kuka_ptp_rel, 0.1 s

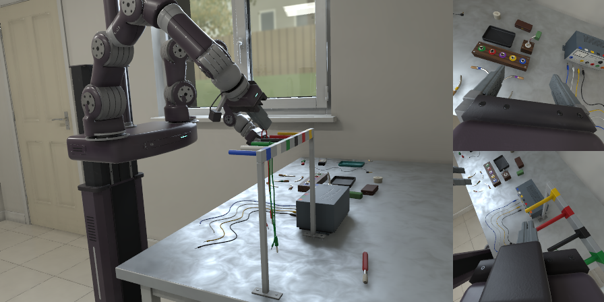R joints 5 24 18 89 -121 -53 65, 533 -81 1131, 23 66 -71, 94 -34 0, 1. L joints 58 -3 82 94 123 48 10, 354 396 960, 79 8 -61, 13 -99 3, 94. Torso joints 785. Base. Camera 957 -1003 1243, -50 85 -18, 86 50 -6

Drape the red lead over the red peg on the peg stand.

R: PTP_REL {A1 -0.11, A2 1.45, A3 -0.65, A4 -1.66, A5 -0.50, A6 -0.39, A7 0.96}
R: GRIP(0.0)
